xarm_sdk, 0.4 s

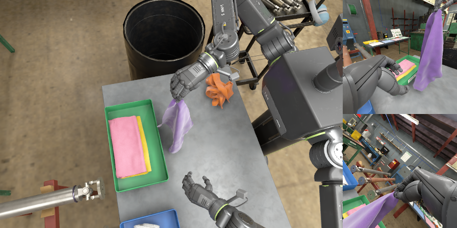R 503 -50 1226, 50 24 -83, 75 37 56, 0, tips 12 33 104, 17 43 106, 4 39 105, -11 38 102, -24 40 91. L 479 172 1061, -17 -63 -76, -90 42 -14, 38, tips 13 -14 105, 18 -64 105, 4 -65 105, -11 -65 102, -23 -67 92. Base. Camera 621 211 1809, -14 -35 -93, -97 23 6
right.set_servo_cartesian([502.6, -50.3, 1226.3, 146.2, 0.3, 115.9])
right.set_gripper_position(0)
right.move_thumb(12.0, 33.4, 104.2)
right.move_index(17.1, 43.0, 105.7)
right.move_middle(3.6, 39.2, 105.0)
right.move_ring(-10.7, 37.9, 102.3)
right.move_little(-23.6, 40.0, 91.2)
left.set_servo_cartesian([479.2, 171.8, 1061.0, -169.4, -39.7, -121.8])
left.set_gripper_position(401)
left.move_thumb(12.6, -14.1, 104.7)
left.move_index(17.8, -64.4, 105.3)
left.move_middle(3.6, -65.0, 105.3)
left.move_ring(-10.7, -65.0, 102.1)
left.move_little(-23.3, -66.7, 91.8)
base.move(0.0, 0.0, 0.0)

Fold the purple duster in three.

right.set_servo_cartesian([502.6, -50.4, 1226.2, 146.2, 0.3, 115.9])
right.move_thumb(14.2, 49.7, 97.5)
right.move_index(17.0, 31.6, 101.0)
right.move_middle(4.2, 35.4, 103.2)
right.move_ring(-10.7, 37.8, 102.3)
left.set_servo_cartesian([478.9, 171.1, 1061.4, -169.4, -39.7, -121.8])
left.set_gripper_position(403)
left.move_thumb(12.7, -13.9, 104.7)
left.move_middle(3.7, -65.0, 105.2)
left.move_ring(-10.7, -65.2, 102.2)
left.move_little(-23.3, -66.9, 91.8)
